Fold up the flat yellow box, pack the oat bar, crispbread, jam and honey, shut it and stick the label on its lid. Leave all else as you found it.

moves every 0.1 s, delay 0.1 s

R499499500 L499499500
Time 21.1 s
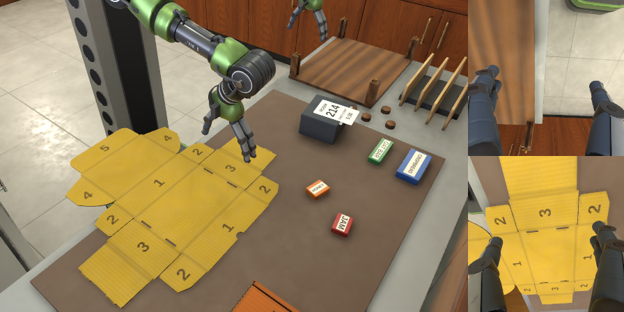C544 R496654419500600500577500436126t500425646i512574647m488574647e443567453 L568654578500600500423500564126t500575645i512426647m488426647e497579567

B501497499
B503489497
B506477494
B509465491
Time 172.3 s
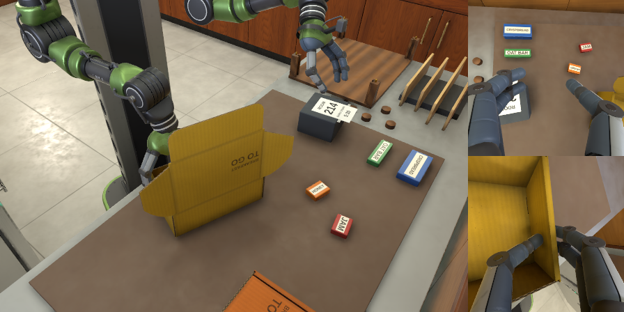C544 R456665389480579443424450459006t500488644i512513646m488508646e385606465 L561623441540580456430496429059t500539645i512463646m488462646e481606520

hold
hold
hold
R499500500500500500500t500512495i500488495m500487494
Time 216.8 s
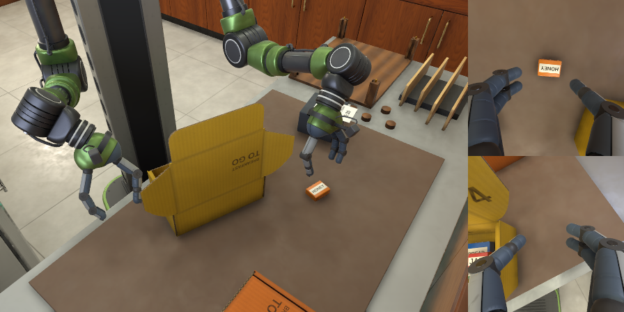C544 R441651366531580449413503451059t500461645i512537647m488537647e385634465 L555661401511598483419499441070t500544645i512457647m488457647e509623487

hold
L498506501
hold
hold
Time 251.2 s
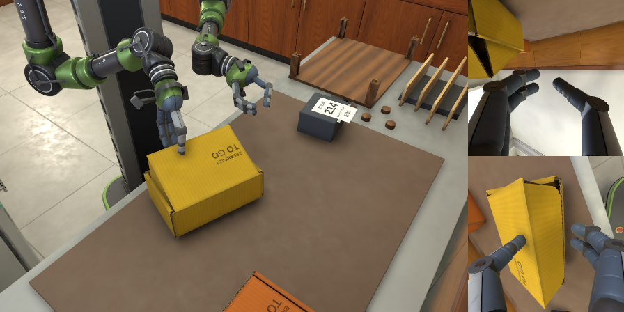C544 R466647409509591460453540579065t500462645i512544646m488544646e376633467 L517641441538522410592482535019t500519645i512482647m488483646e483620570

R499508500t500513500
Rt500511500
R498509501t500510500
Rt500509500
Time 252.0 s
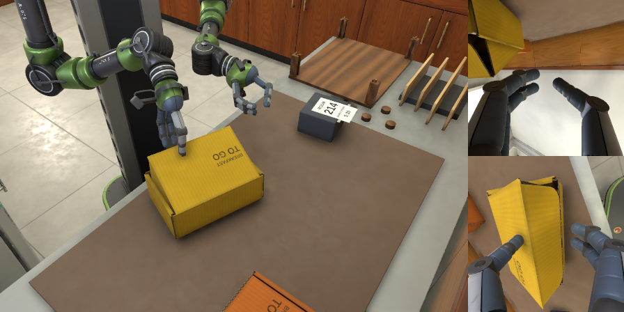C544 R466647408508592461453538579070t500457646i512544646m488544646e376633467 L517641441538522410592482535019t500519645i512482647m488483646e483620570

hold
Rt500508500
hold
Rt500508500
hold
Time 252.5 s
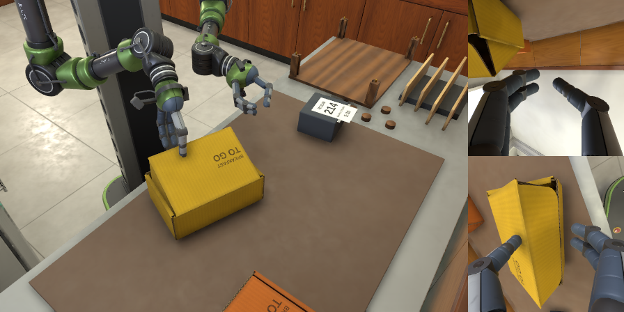C544 R466648408508592461453538579072t500455646i512544646m488544646e376633467 L517641441538522410592482535019t500519645i512482647m488483646e483620570

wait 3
R499505500500500500500t500504500i500499500m500499500
R499505499498500499500t500507500i500495500m500495500
R500504499496500498500t500507500
R500503498495500497500t500507500
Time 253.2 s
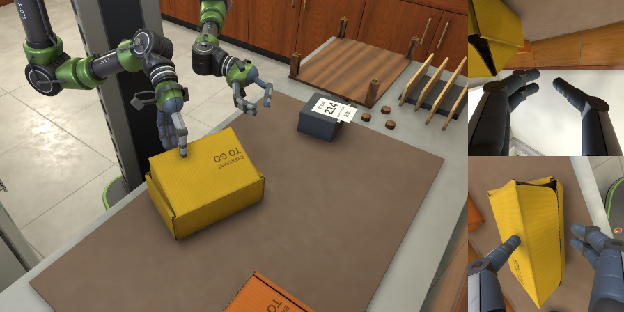C544 R466648408509591459453540579071t500454645i512542646m488542646e375633468 L517642441538522410592482535019t500519645i512482647m488483646e483620570

R500502498494500497500
R500501498494499496500
R500501498493500496500
R501501497492500495500t500507500i500496500m500496500
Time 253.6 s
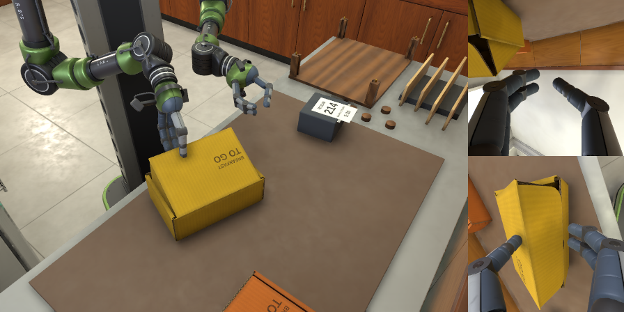C544 R467648407513587453454547575065t500458646i512540646m488540646e371633468 L517641441538522410592482535019t500519645i512482647m488483646e483620570

R501502497489500494500t500506499m500495500
R501503497486500492500t500506499i500495500m500494500
R501504498484500491500t500505500i500495500m500494500
R501504498484500490500t500505500m500493500
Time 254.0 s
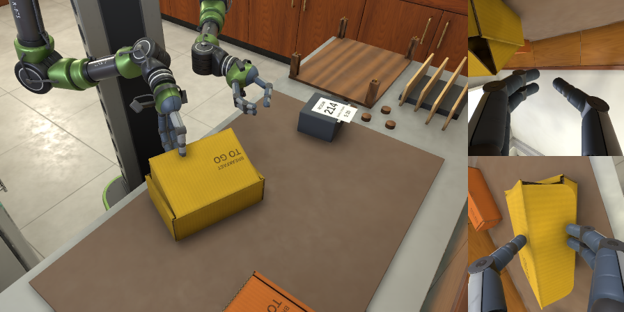C544 R467649406519579442458560569056t500464645i512535646m488538647e366632469 L517641441538522410592482535019t500519645i512482647m488483646e483620570

R501504498485499490500t500505500i500496500
R501504498485499491500t500505499i500496499m500493499
R501504497486500491500t500505499i500496499m500493499
R502504497486500492500t500505499m500493499
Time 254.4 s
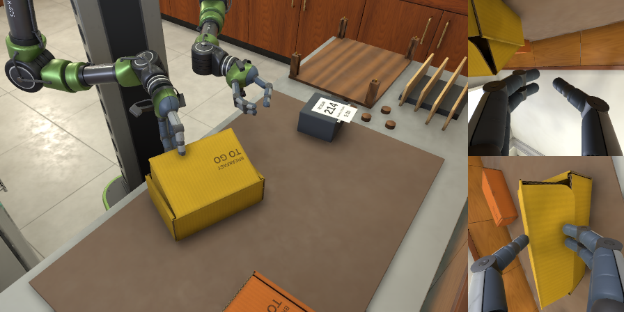C544 R468649405527566430465575557049t500467645i512531646m488535646e361631468 L517641441538522410592482535019t500519645i512482647m488483646e483620570

R502504497486500492500t500506499i500497500m500492499
R502504497487500492500t500507499i500497500
R501503498490500494500t500508499i500496500m500491499
Rt500509498m500490499
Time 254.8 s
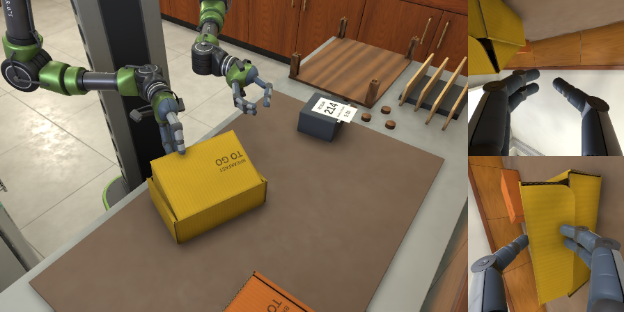C544 R468650404533552421472585545046t500468645i512527646m488534646e360630468 L517641441538522410592482535019t500519645i512482647m488483646e483620570

Rt500510498i500496499m500489499
Rt500511498i500496499m500488499
hold
Rt500513497i500497499m500487498
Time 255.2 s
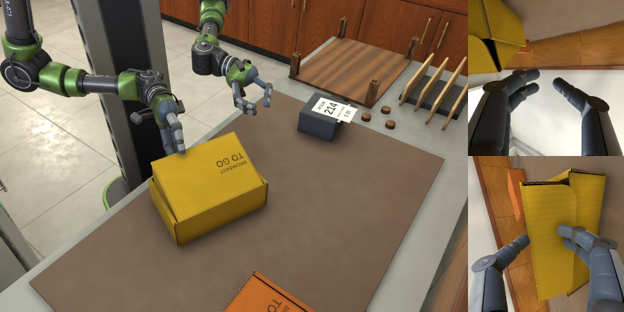C544 R469650404534549420473587542043t500468645i512523645m488533646e360630468 L517641441538522410592482535019t500519645i512482647m488483646e483620570

Rt500514497i500497500m500486498
Rt500515497i500496500m500485498
R501500497503501501500t500513497i500498500m500487498
R502498495509502504500t500507499i500503501m500492500
R504496494514502507500t500499500i500511502m500499501
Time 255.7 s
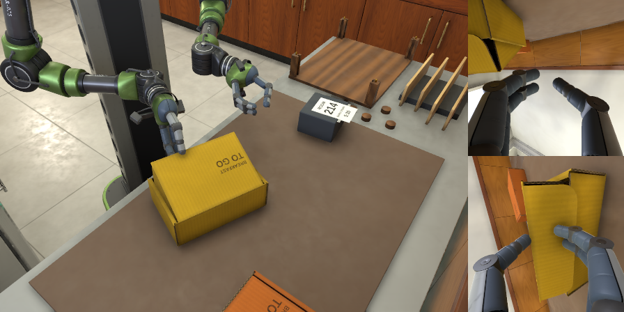C544 R469650404533551421473586544036t500471645i512519645m488530646e361630468 L517641441538522410592482535019t500519645i512482647m488483646e483620570

R505495493518501509500t500495501i500512502m500503501
R506495492519499509500t500491501i500512501m500507500
R505497492520498509500m500507500
R505498492520497508500t500494500i500506500m500508500
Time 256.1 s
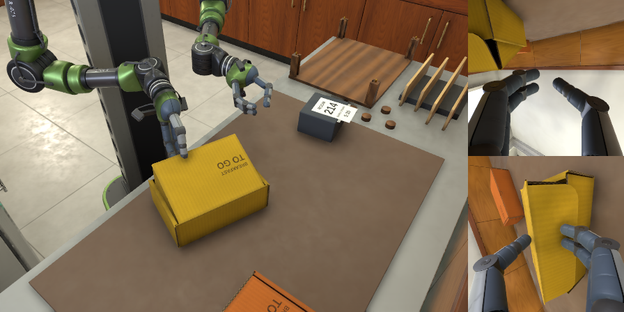C544 R470649402527569432465572560049t500467646i512532646m488532646e366632469 L517641441538522410592482535019t500519645i512482647m488483646e483620570

R505499491520497507500t500497500m500506500
R505498490520497507500t500496500i500504500m500507500
R505498489520497507500i500503500
R506497489519497506500t500499500i500501500m500500501
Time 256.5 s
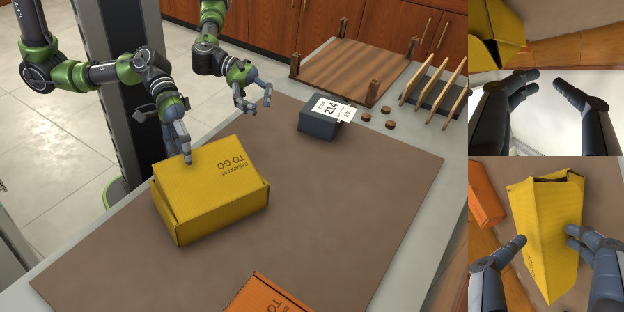C544 R472649399521585451458553573060t500462646i512537646m488540646e375633469 L517641441538522410592482535019t500519645i512482647m488483646e483620570

R506496489516497504500m500497500
R506495490t500504500i500500501m500495500
R505495490504499499500i500497500m500498500
R504496492500500498500t500506499i500495500m500497500
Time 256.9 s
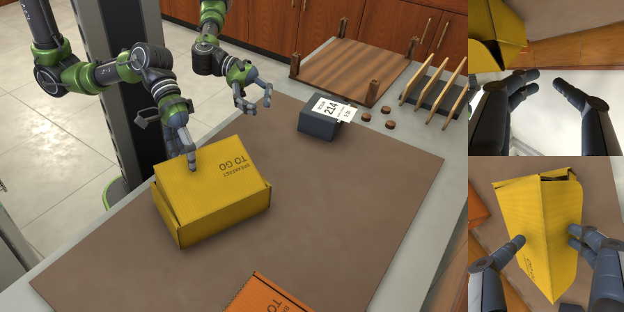C544 R474648396518592467453538580060t500463646i512540647m488540647e384634466 L517642441538522410592482535019t500519645i512482647m488483646e483620570

Rt500505499i500493499m500495500
Rt500505499
R500500500499500500500t500504499i500493499m500495499
R500500500t500497501i500498500m500497500
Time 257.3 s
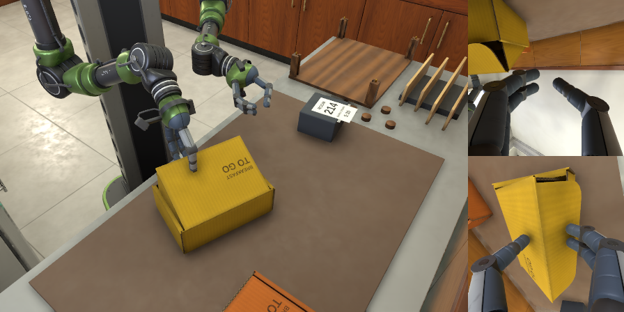C544 R474647395520592466454539580051t500468645i512535646m488536647e384634465 L517642441538522410592482535019t500519645i512482647m488483646e483620570

hold
Rt500495501i500499501m500498501
Rt500498500
R499499501499500499500t500496500i500502501m500501500 L500499499499499502500
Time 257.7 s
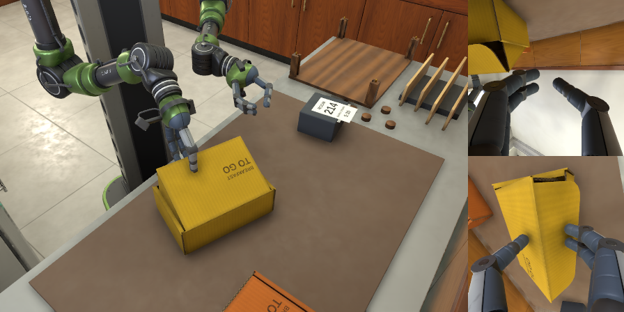C544 R475647395520592466453539579053t500465646i512534647m488535647e384634465 L517641441538522410592482535019t500519645i512482647m488483646e483620570

R497495505496499497500i500503500 L503496493491497514500
R494490510493499495500t500497500i500504500m500503500 L506493485482493528500
R490488515489499494500t500498500i500504500m500503500 L508489478474491539500
R488489517487499492500i500502500 L507486475469489542500t500505500i500495500m500495500
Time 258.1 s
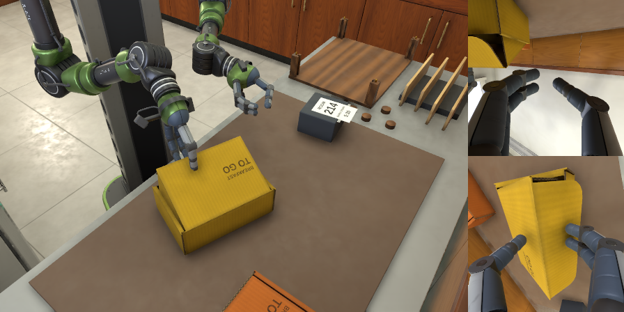C544 R474645396523590462454544577059t500462646i512537647m488537647e379634468 L518640438538519410592503540019t500519645i512482647m488483646e481622566

R487494519484499491500m500502500 L508486472467488541500t500513500i500487500m500487500
R487498520483499489500m500501500 L508486470465487539500t500521500i500479500m500479500
R487503521482500489500 L510486466464486537500t500525500i500474500m500474500
R488508519481500489500 L510485463463484535500t500519500
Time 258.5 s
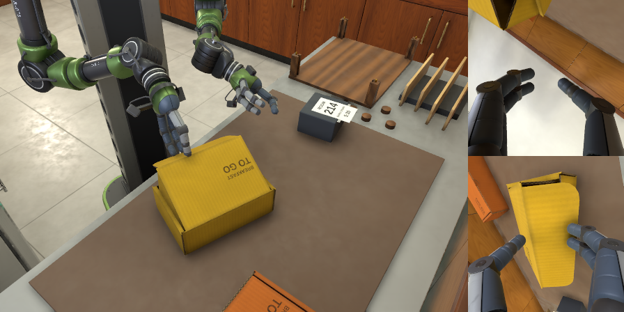C544 R470643402532579447460562567061t500461646i512539647m488539647e364631472 L521635429546503411572558538048t500534646i512468647m488468646e479627556

R490516516481500489500 L511483459463481534500m500488500
R493520513482499489500 L510481455464479535500
R496516508487499492500 L510481451468478537500
R498509504 L508484449472478540500
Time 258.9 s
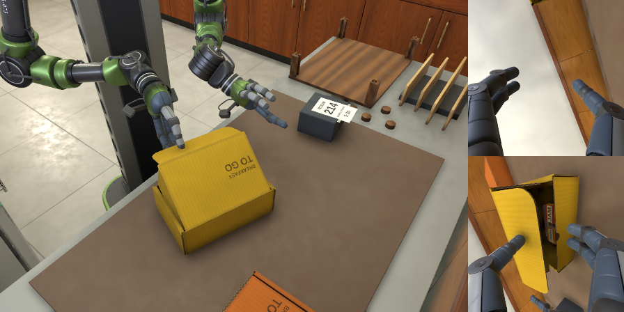C544 R467648407541561432468579552062t500460646i512539647m488539647e353628471 L526630415566489425534592517078t500548646i512453647m488453647e480633536

L505490448478479544500
L502497448484480547500
R500500501t500501500 L497505449491482549500
L492512450497483551500
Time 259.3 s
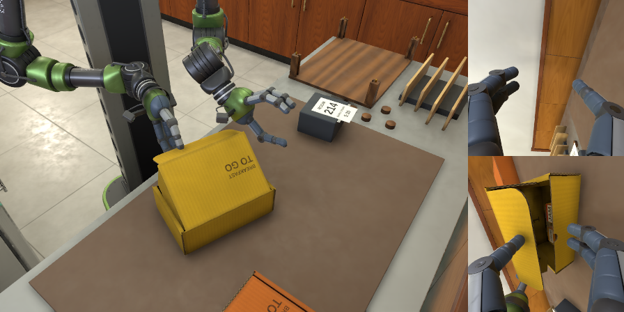C544 R466649407542558430470582549062t500460646i512539647m488539647e353628470 L528627398583511445484598494079t500549646i512453647m488453647e481633507

Rt500502500 L487518452503485551500
L482521454507486552500
L479523458511487551500
L476525462514486551500
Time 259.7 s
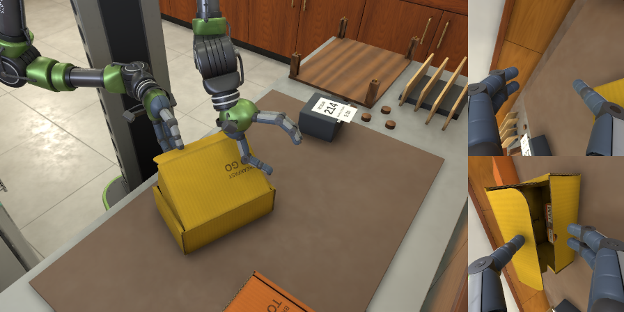C544 R466649407542558430470582549062t500460646i512539647m488539647e353628470 L523635382571558461433574488079t500549646i512453647m488453647e486625481

L473526465516486550500
L470527467517484550500
L468526469516482549500
L467527472515479547500
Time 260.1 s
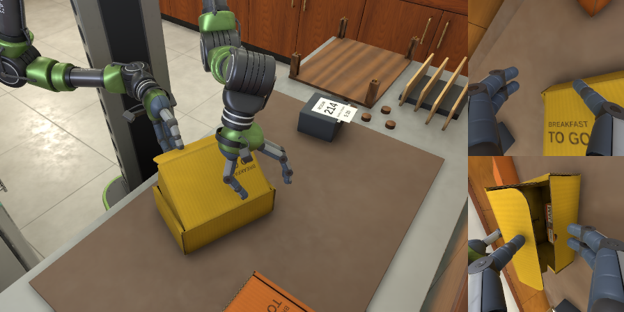C544 R466649407542558430470582549061t500460646i512539647m488539647e353628470 L514645370532593484406529483079t500549646i512453647m488453647e495611461

L470530478513479541500
L474535485510481532500
L483540494506487520500
L489542501503493510500
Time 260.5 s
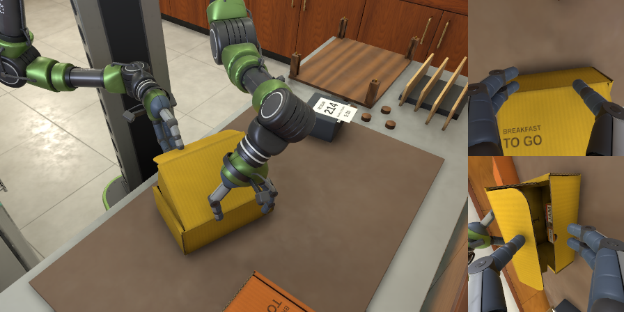C544 R467649407542558430470582549061t500460646i512539647m488539647e353628470 L503655363489599502408491463079t500549646i512453647m488453647e501601452

L492532509
L492517513
L493506512499500500500
hold
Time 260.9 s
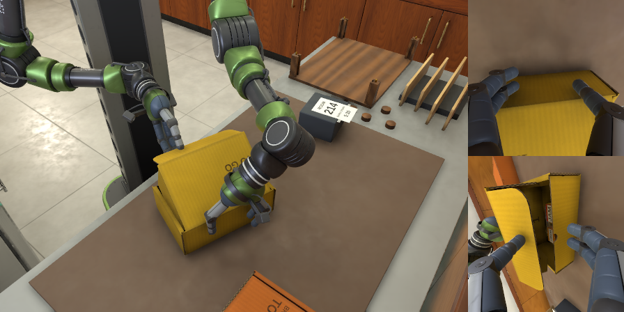C544 R466649407542558430470582549061t500460646i512539647m488539647e353628470 L500664365484599503410486459079t500549646i512453647m488453647e500604454

Rt500502499
hold
hold
R501493498508499504500
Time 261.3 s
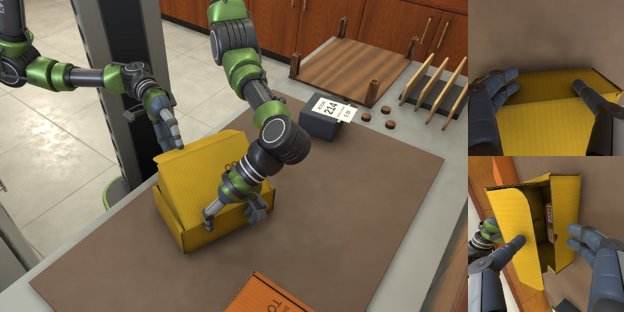C544 R467649407542558430470582549060t500461645i512539647m488539647e353628470 L499665366484599502410486459079t500549646i512453647m488453647e500605455

R502486495516499507500
R504479493523498510500
R505477493525497511500t500499501
R506477493526496511500
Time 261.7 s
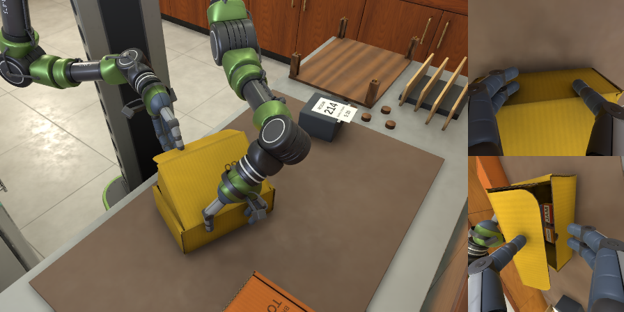C544 R467644405537575445462566565060t500462645i512539647m488539647e359630473 L499665366484599502410486459079t500549646i512453647m488453647e500605455

R506478492526496510500
R507479491527495509500t500499500
R507479489527495508500
R508481487527495507500
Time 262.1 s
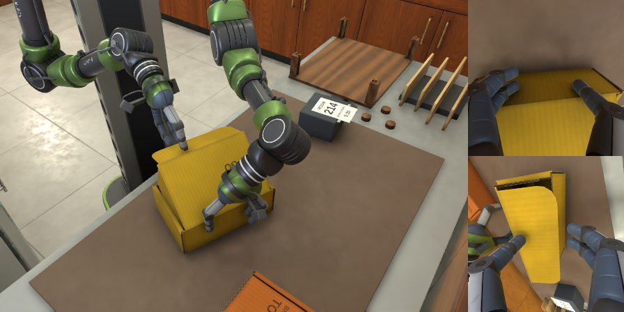C544 R469638402530591472454539579061t500461645i512539647m488539647e377633469 L499665366484599502410486459079t500549646i512453647m488453647e500605455

R509482485527496506500t500501500i500499500m500499500
R511486482527497504500t500505500i500497500m500497500
R511491479526498503500t500501500i500500499m500499500 Lt500500499
R511499479520498502500i500499500m500499500
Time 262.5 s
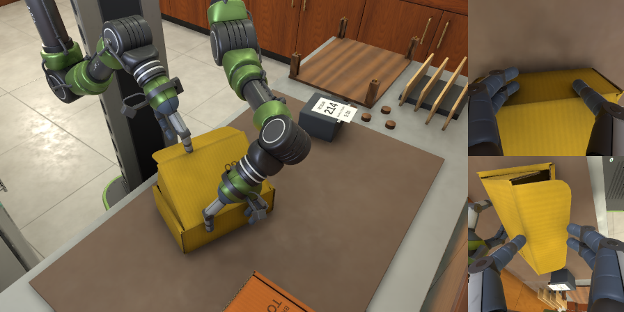C544 R473634397525597502449511585057t500463645i512537647m488537647e396633456 L499665366484599502410486459079t500549645i512453647m488453647e500605455

R510507480513499501500
R507508487
R504505494
Lt500500501
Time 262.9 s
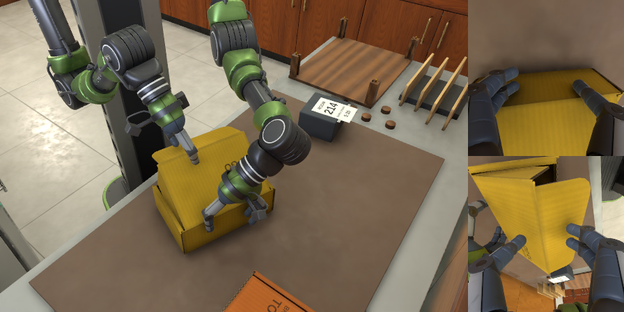C544 R475636392524596514448500585058t500462645i512537647m488537647e402631449 L499665366484599502410486459079t500549645i512453647m488453647e500605455

R500500501500500500500
R500500501
hold
R499503503496500500500i500501500m500501500
R498509507490501501500
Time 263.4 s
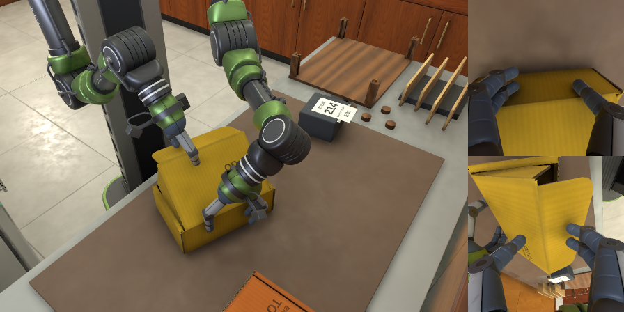C544 R475636392524596514448500585058t500462645i512537647m488537647e402631449 L499665366484599502410486459079t500549646i512453647m488453647e500605455

R497513510483501502500
R498514508479502501500
R500512504477502500500t500502500i500498500m500498500
R501511501477503498500t500506499i500494499m500495499
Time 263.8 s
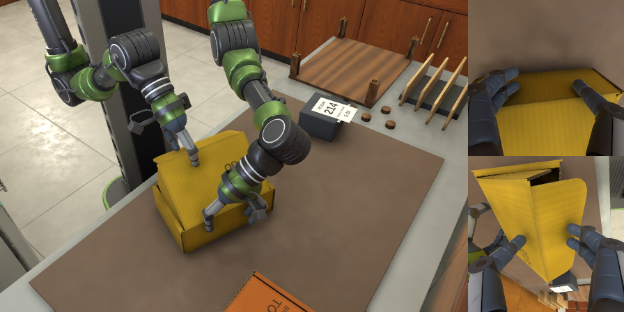C544 R475640394522597496449515585059t500462645i512538647m488538647e394633458 L499665366484599502410486459079t500549646i512453647m488453647e500605455

R501510499477503497500t500513498i500490499m500490499
R501510499477503496500t500516497i500486498m500487498
R502510499477503495500t500507499i500492499m500494499
R502511499477503494500t500504500i500493500m500495500
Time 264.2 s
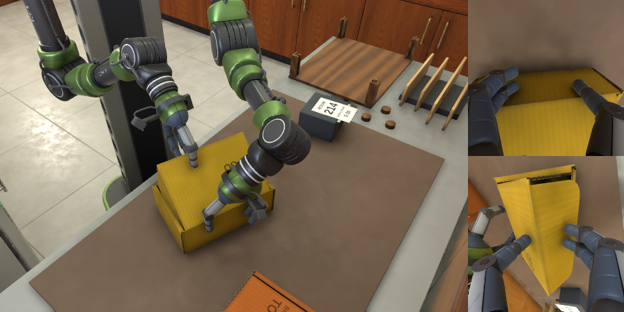C544 R475643393525592470453538580040t500473644i512531646m488529646e385634465 L499665366484599502410486459079t500549646i512453647m488453647e500605455

R501511499478502492500t500501501
R501511499478501490500t500501501
R501509500482500491500
Rm500498500
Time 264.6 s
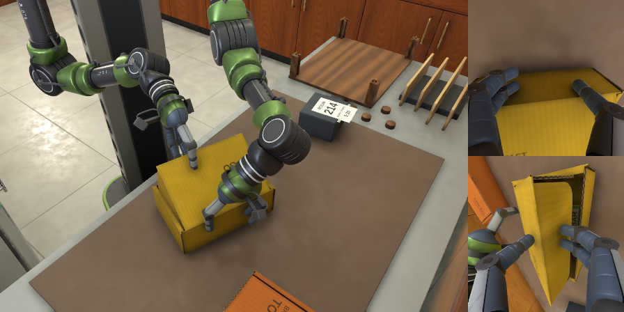C544 R476646392531579448459561568036t500475644i512527646m488527646e375633470 L499665366484599502410486459079t500549646i512453647m488453647e500605455

hold
Rt500499500i500499500m500500501
Rt500498500i500501500m500501500 Lt500500499
hold
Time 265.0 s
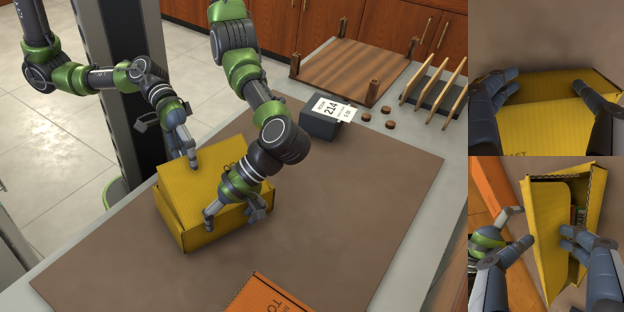C544 R476647392534575443461567564036t500474645i512527646m488527646e373633470 L499665366484599502410486459079t500549646i512453647m488452647e500605455

R500502500500500499500t500498500m500501500
R498507503498500498500
R495513507496500498500t500496501i500503501m500503501
R493515511497502501500t500495501m500504501
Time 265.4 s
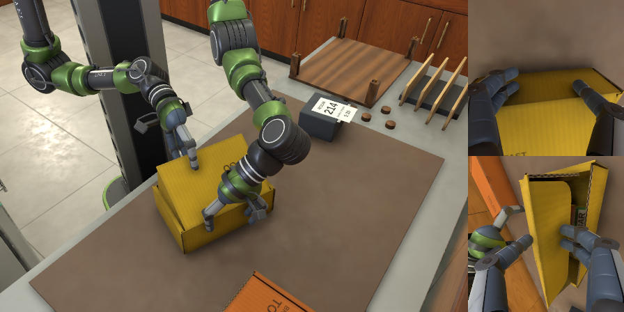C544 R476648392535574442462568563040t500471645i512528646m488528646e371633471 L499665366484599502410486459079t500548645i512453647m488452647e500605455

R493514512500505505500i500503501 Lt500500501
R494511511506507511500t500498500i500502500
R495509510510507515500t500497500i500505500m500504500
R495508510514505516500t500498500m500504500
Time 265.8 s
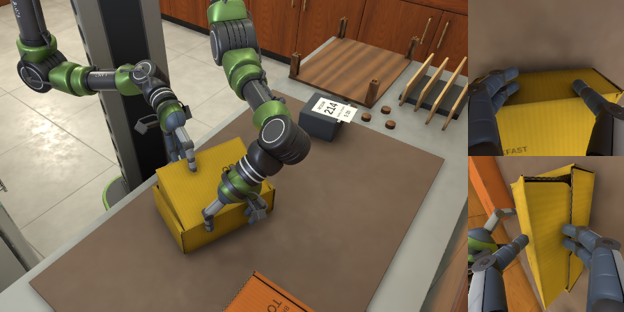C544 R474652396527576441460564565050t500465646i512532647m488532647e372633469 L499665366484599502410486459079t500549646i512453647m488452647e500605455

R495508510517503516500t500498500
R495508509519502515500
R495510509520501514500t500501499
R496513508520500513500
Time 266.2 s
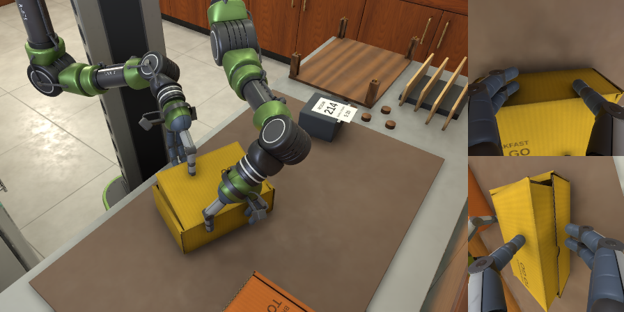C544 R472655399510589456453543577059t500460646i512535647m488535647e381634466 L499665366484599502410486459079t500549646i512453647m488452647e500605455

R496515507519500511500t500504499
R498511505513500508500t500505500
R498506504507500504500t500505500
R499502502t500505500
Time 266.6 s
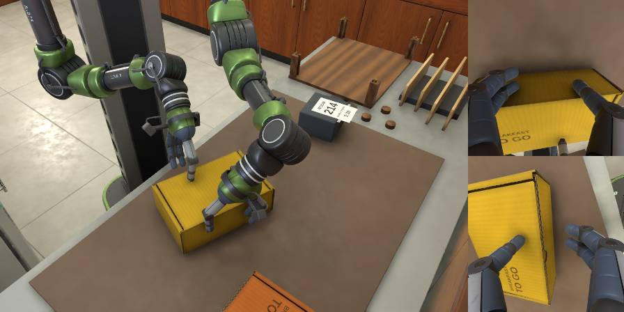C544 R471659401499597474449522583057t500461645i512536647m488535647e387634464 L499665366484599502410486459079t500549646i512453647m488452647e500605455

hold
Rt500504500
hold
R501490499502502500500t500509500i500491500m500492500 L502494497
R503472497506505499500t500512500i500488500m500488500 L505484491
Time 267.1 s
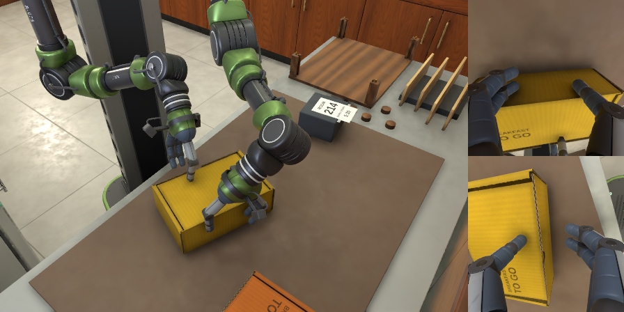C544 R471660401499597475449521584055t500463645i512535647m488535647e387634464 L499665366484599502410486459079t500549646i512453647m488452647e500605455

R509463489515511497500t500512500i500488500m500488500 L509468489t500492500i500505500m500505500
R515468479526518495500t500511500i500489500m500488500 L510451493t500490500
R519481469535524493500t500506499i500495499m500495499 L520451508499500500500t500496500i500505500m500505500
R519488463540527491500t500502500i500497500m500497500 L537466528497498500500t500496500i500505500m500505500
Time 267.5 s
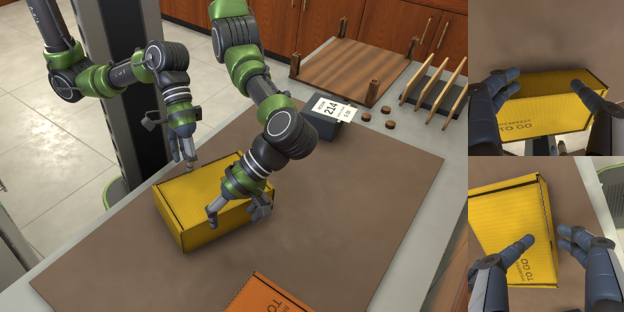C544 R474650398500600494462505592027t500478645i512522647m488522647e402632454 L502654363484599502410486459068t500541646i512456647m488456647e502602453

R517489458541529490500t500504499i500495499m500496499 L552487547496497500500i500505500m500505500
R516488452542529491500t500512496i500490497m500490497 L559499558496495498500t500499500i500501500m500501500
R514487448542529495500t500502500i500498500m500498500 L560503562495494497500t500493499i500505500m500505500
R511487447543528499500t500507498i500494498m500494498 L559504563495493494500t500499500i500502500m500502500
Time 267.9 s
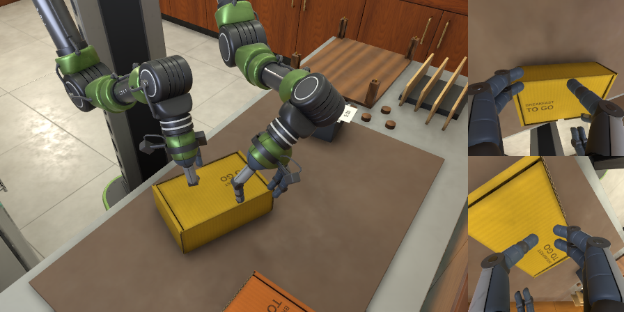C544 R480647384516591539491462592013t500485643i512515645m488515645e416623432 L519649377485599497411485456063t500540646i512460647m488460647e507612466

R508489449542529501500t500494503i500504502m500504502 L558504564494492493500t500494499i500505500m500505500
R505492453541530501500 L557503564494490491500t500502500i500501500m500501500
R505498452537534498500 L556503565493489491500
R507504449532538494500 L554502566493488490500i500499500m500499500
